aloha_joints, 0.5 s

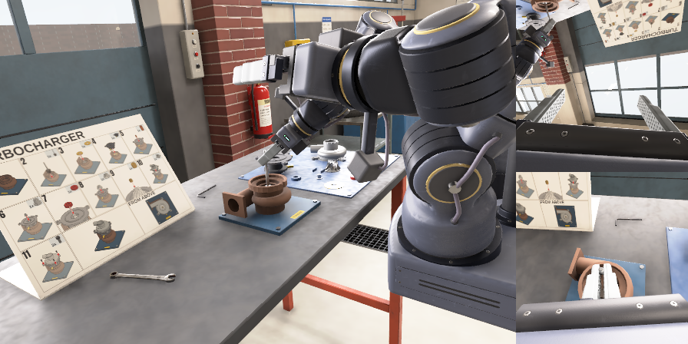R joints -8 56 51 111 65 -67 102, 483 100 137, 74 20 -64, 26 -97 0, 5. L joints 23 -40 -50 124 51 80 52, 213 386 351, 94 -34 -7, 35 90 27, 110. Torso joints 517. Base. Camera -55 775 394, 61 -73 -32, -78 -61 -10
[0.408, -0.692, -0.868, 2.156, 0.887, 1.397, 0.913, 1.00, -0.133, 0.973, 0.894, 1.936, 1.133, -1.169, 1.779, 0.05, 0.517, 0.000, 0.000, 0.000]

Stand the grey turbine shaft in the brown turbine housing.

[0.408, -0.692, -0.868, 2.156, 0.887, 1.397, 0.913, 1.00, -0.133, 0.971, 0.894, 1.935, 1.136, -1.168, 1.776, 0.25, 0.516, 0.000, 0.000, 0.000]
